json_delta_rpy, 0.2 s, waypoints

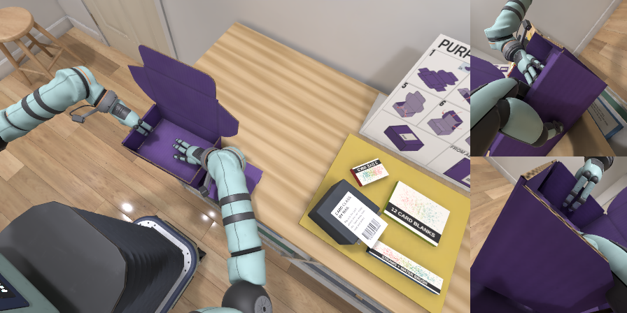R 466 -59 780, -3 14 -99, 13 98 13, 24, tips 47 87 62, 23 120 82, 4 129 86. L 451 119 827, 18 -14 -97, -9 98 -16, 4, tips 14 -32 103, 19 -48 105, 3 -49 105. Base. Camera 328 -293 1440, 32 20 -93, 56 -83 1

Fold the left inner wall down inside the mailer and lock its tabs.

{"right": {"position": {"x": -1.5, "y": -2.3, "z": -9.9}, "rotation": {"roll": -2.9, "pitch": 0.9, "yaw": 0.3}, "grip": 0.13, "thumb": {"thumb_x": 0.1, "thumb_y": 0.3, "thumb_z": 0.1}, "index": {"index_x": 0.0, "index_y": -0.1, "index_z": 0.1}, "middle": {"middle_x": 4.0, "middle_y": -23.1, "middle_z": 18.0}}, "left": {"position": {"x": -0.6, "y": -0.4, "z": -5.0}, "rotation": {"roll": 0.1, "pitch": -9.4, "yaw": 1.6}, "grip": 0.01, "thumb": {"thumb_x": 0.4, "thumb_y": -13.6, "thumb_z": -5.5}, "index": {"index_x": -2.1, "index_y": 9.4, "index_z": -4.0}, "middle": {"middle_x": 0.0, "middle_y": 3.5, "middle_z": -2.0}}, "base": {"forward": -0.1, "left": 0.2, "turn_left": 0.0}}
